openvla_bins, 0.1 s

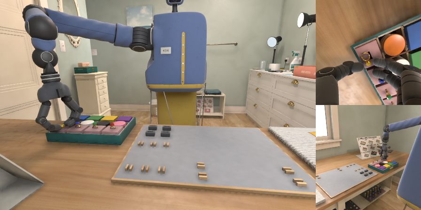R -367 87 667, 12 96 24, 58 -26 77, 20, tips 0 -22 159, 15 21 160, -15 21 160. Base. Camera 1059, -2 -97 -26

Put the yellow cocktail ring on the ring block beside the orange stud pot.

128 129 128 128 128 128 35 128 128 128 128 128 128 128 128 128 128 128 128
